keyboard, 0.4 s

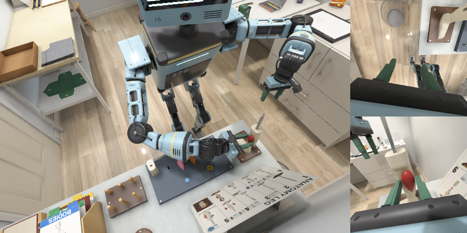R 248 766 378, 92 27 29, 30 0 -95, 36. L 387 726 582, -10 99 -4, -98 -11 -19, 62. Base. Camera 907, -9 82 57, 99 11 0

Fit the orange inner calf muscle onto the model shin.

R> a7 s3 z10
